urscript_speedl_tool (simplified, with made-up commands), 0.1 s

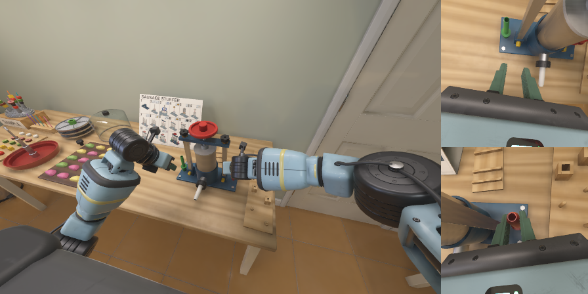R 64 502 452, -2 74 67, 100 0 2, 19. L -198 425 390, 18 88 44, 93 -1 -36, 29. Base. Head 14 40. Camera 1364, 0 64 77, 100 0 0

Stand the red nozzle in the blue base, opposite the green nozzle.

right: speedl(in_tool([-0.015, -0.001, 0.016, 0.00, 0.00, 0.00]), a=5)
right: rq_move(255)
left: speedl(in_tool([0.000, 0.000, 0.000, 0.00, 0.00, 0.00]), a=5)
left: rq_move(189)
set_base([0.000, 0.000, 0.00])
set_head([0.00, 0.00])
